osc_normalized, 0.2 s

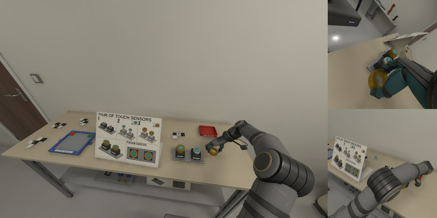R 483 -77 79, 0 1 -100, -7 100 1, 47, tips 13 10 105, 18 69 105, 3 69 105. Base. Camera 28 170 660, 83 11 -55, 13 -99 0

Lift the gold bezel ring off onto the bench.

[0.001, -0.042, -0.136, 0.003, 0.001, -0.230, 0.20, 0.000, 0.000, 0.000, 0.000, 0.000, 0.000, 0.000, 0.000, 0.000, 0.000, 0.000, 0.000]
